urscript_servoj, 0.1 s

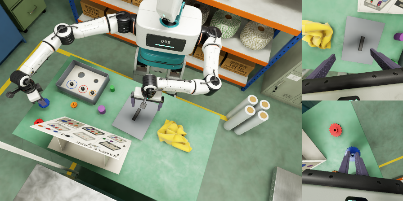R joints 95 64 -101 45 -84 87 -149, 481 -629 65, 0 0 -100, -76 -65 0, 19. L joints 91 3 -78 81 90 -102 79, 439 -45 146, 0 0 -100, 0 -100 0, 128. Torso joints 306. Base. Camera 876 -39 1171, -42 1 -91, -14 99 8
servoj([1.6500, 1.1166, -1.7564, 0.7899, -1.4676, 1.5103, -2.6059]) # right
rq_move(218) # right
servoj([1.5966, 0.0535, -1.3631, 1.4203, 1.5657, -1.7817, 1.3707]) # left
rq_move(0) # left
set_torso([0.306])
set_base([0.000, 0.000, 0.0000])

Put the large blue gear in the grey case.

servoj([1.7515, 1.2257, -1.7456, 1.0011, -1.5187, 1.5998, -2.5018]) # right
rq_move(255) # right
servoj([1.5967, 0.0535, -1.3630, 1.4212, 1.5656, -1.7817, 1.3714]) # left
set_base([0.000, 0.000, -0.0001])
